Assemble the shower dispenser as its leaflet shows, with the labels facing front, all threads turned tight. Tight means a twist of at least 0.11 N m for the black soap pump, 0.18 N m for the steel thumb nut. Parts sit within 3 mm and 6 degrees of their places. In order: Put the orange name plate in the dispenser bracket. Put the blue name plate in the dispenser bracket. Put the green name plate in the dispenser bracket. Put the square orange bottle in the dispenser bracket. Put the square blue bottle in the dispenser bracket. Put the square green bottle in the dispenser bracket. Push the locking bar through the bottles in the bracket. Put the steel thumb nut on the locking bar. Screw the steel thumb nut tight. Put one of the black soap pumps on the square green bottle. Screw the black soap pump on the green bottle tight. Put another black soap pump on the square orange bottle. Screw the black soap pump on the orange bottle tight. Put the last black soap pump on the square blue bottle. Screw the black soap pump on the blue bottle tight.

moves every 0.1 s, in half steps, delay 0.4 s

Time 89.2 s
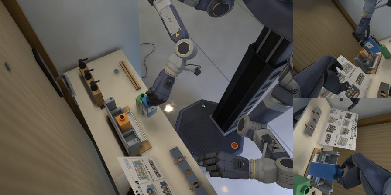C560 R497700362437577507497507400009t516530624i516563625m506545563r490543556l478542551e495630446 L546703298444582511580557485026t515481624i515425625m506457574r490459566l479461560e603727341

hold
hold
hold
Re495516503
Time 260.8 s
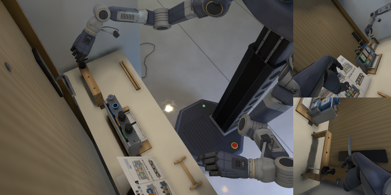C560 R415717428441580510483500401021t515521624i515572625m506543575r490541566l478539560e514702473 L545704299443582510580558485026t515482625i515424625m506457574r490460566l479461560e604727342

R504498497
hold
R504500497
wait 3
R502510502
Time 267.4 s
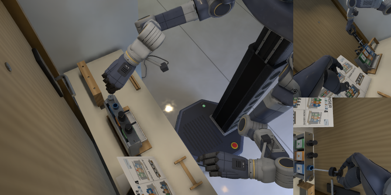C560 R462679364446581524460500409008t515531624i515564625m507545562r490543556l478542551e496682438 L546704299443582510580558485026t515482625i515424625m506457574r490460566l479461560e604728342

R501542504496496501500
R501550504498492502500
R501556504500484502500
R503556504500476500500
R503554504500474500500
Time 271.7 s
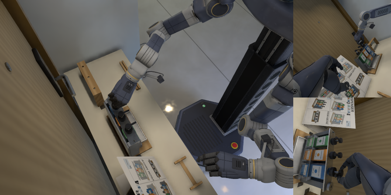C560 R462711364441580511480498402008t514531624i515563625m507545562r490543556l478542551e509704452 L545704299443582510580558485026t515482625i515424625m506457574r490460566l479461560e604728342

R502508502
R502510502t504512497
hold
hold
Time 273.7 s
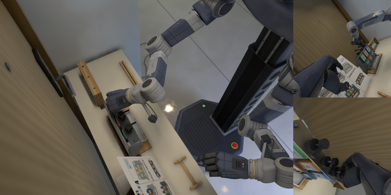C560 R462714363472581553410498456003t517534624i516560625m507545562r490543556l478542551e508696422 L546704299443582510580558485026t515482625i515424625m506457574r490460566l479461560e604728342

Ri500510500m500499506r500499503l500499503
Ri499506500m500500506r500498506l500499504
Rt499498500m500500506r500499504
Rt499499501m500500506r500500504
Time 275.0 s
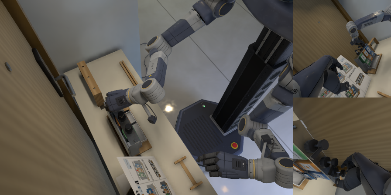C560 R462713363473580553410498456023t515521625i515573625m507544574r490541565l479539559e508696421 L546704299443582510580558485026t515482625i515424625m506457574r490460566l479461560e604728342

R473498475
R464498485t500502499
R462498502
R462498516
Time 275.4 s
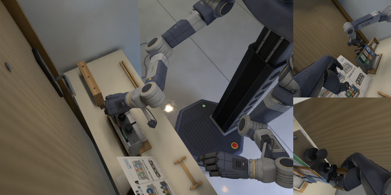C560 R461711357473580553410498456023t515520625i515573625m507544574r490540566l479539559e508693417 L546704299443582510580558485026t515482625i515424625m506457574r490460566l479461560e604728342

R467500529t500503500
R477500539t499503500
R492500544
R507500546
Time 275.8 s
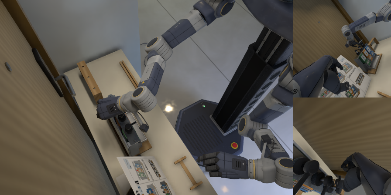C560 R454711355473580553410498456024t515519624i515573625m507544574r490540566l479539559e508689413 L546704299443582510580558485026t515482625i515424625m506457574r490460566l479461560e604728342

R522500538e497518535
R534502530t499498500
R542502516t500497500
R543500502t500496500
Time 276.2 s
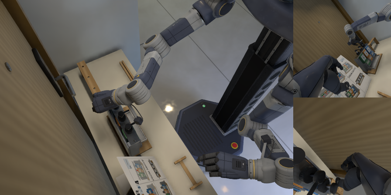C560 R450711362473580553410498456019t516524624i515573625m507544574r490540566l479539559e506691419 L546704299443582510580558485026t515482625i515424625m506457574r490460566l479461560e604728342

R540500486500500500500t501496501
R533500473t501496501
R522500465
R509500462t502498500
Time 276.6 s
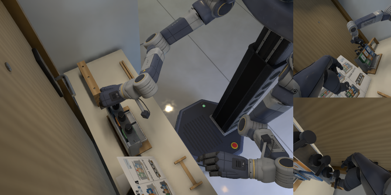C560 R457712367473581552410498456019t514524624i515573625m507544574r490540566l479539559e506695425 L546704299443582510580558485026t515482625i515424625m506457574r490460566l479461560e604728342

R493500463
R479498465t503500500
R469498478
R463498489t502503500
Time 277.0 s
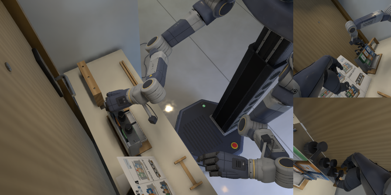C560 R462712361472581553410498456024t513519625i515573625m507544574r490540566l479539559e508695420 L546704299443582510580558485026t515482625i515424625m506457574r490460566l479461560e604728342

R460498504
R463498518t500505499
R470500533
R481500540t498505499
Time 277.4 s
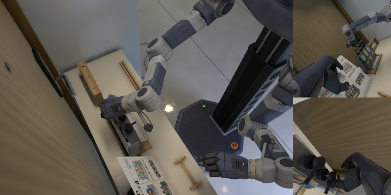C560 R457712354473580553410498456026t516517625i515573625m507544574r490540566l479539559e509691414 L546704299443582510580558485026t515482625i515424625m506457574r490460566l479461560e604728342

R497500545e489514539
R511498545t497501500
R526502538t497498501
R536502528t498496501
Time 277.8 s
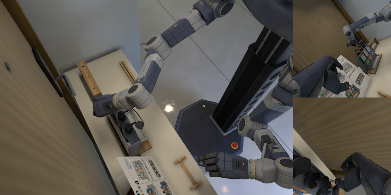C560 R450712358473581553410498456022t518521624i515573625m507544574r490540566l479539559e507690416 L546704299443582510580558485026t515482625i515424625m506457574r490460566l479461560e604728342

R536500515
R531500504t500495501
R528500497t501496501
R525500491t502496500
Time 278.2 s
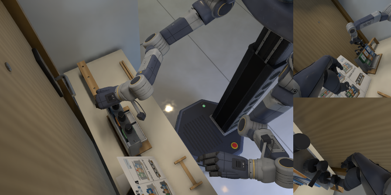C560 R453712366472581552410498456018t514525624i515573625m507544574r490540566l479539559e506694423 L546704299443582510580558485026t515482625i515424625m506457574r490460566l479461560e604728342

R520500490
R518500486t504495500
R515500485t506494501
R515500485t507493501
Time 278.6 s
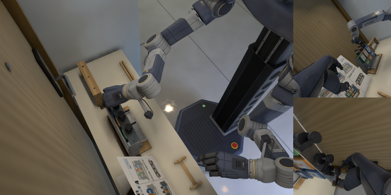C560 R459712367472581552410498456020t512523624i515573625m507544574r490540566l479539559e507697425 L545704299443582510580558485026t515482625i515424625m506457574r490460566l479461560e604728342

Rt509493501
Rt510493501
Rt512493501
Rt513493501
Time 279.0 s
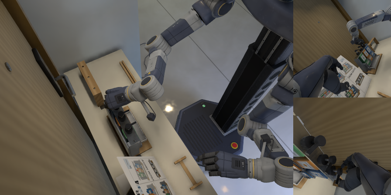C560 R461712365473580553410498456020t510523624i515573625m507544574r490540566l479539559e508696423 L545704299443582510580558485026t515482625i515424625m506457574r490460566l479461560e604728342

R509500494t514492501
R504500501t515492501
R499500506t515492501
R496502511t514493501
R492504512t512493501
hold
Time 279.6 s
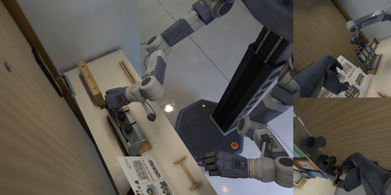C560 R461712365472580553410498456021t511522624i515573625m507544574r490540566l479539559e508696422 L545704299443582510580558485026t515482625i515424625m506457574r490460566l479461560e604728342

R499506504
Rt505497500
Rt503498500
R502498500t502500500
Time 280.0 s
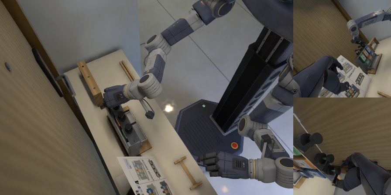C560 R459712367473581553410498456025t520518625i515573625m507544574r490540566l479539559e507697424 L546704299443582510580558485026t515482625i515424625m506457574r490460566l479461560e604728342

R504482501t501501500
R508466509t500502500
R517464533t497503499
R528472558t495497499i500506500e494510540
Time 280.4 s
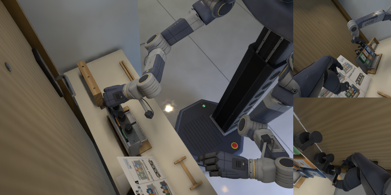C560 R459712367473581553410498456027t521516625i515573625m507544574r490540566l479539559e508697425 L546704299443582510580558485026t515482625i515424625m506457574r490460566l479461560e604728342

R535478573t495493499i500510500
R536478577
R530478561t498496500
R524480540500500500500e543548491
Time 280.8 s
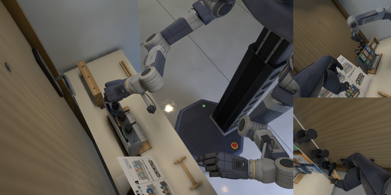C560 R462706372472581552410498456024t520519625i515573625m507544574r490540566l479539559e507696426 L546704298443582510580558485026t515482625i515424625m506457574r490460566l479461560e604728342

R521484535e569566466
R522486538e570558462
R522478540e562542461
R520478537e551528461
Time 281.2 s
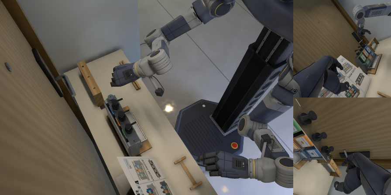C560 R469701385472581552410497456037t515511624i515582625m507544574r490540566l479539559e507700436 L546704299443582510580558485026t515482625i515424625m506457574r490460566l479461560e604728342

R516478527e538516466
R509486516e522506477
R505494507
hold
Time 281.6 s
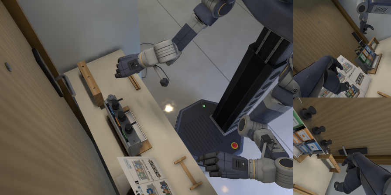C560 R473698393472581551410497456037t515511624i515582625m507544574r490540566l479539559e521713428 L546704299443582510580558485026t515482625i515424625m506457574r490460566l479461560e604728342

hold
hold
hold
hold
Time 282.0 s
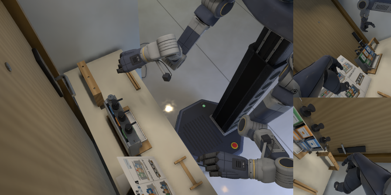C560 R475695396472581552410497456037t515511624i515582625m507544574r490540566l479539559e527715424 L546704299443582510580558485026t515482625i515424625m506457574r490460566l479461560e604728341

hold
hold
hold
hold
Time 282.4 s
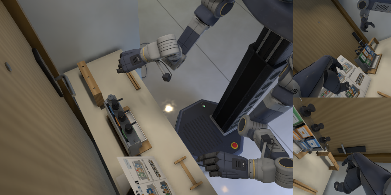C560 R475695396472581552410497456037t515511624i515582625m507544574r490540566l479539559e527715424 L546704299443582510580558485026t515482625i515424625m506457574r490460566l479461560e604728342

hold
hold
hold
hold
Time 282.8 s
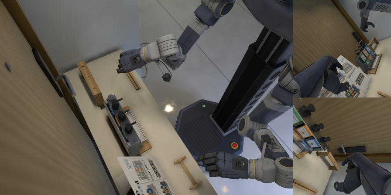C560 R475695396472581552410497456037t515511624i515582625m507544574r490540566l479539559e527715424 L546704299443582510580558485026t515482625i515424625m506457574r490460566l479461560e604728342

done
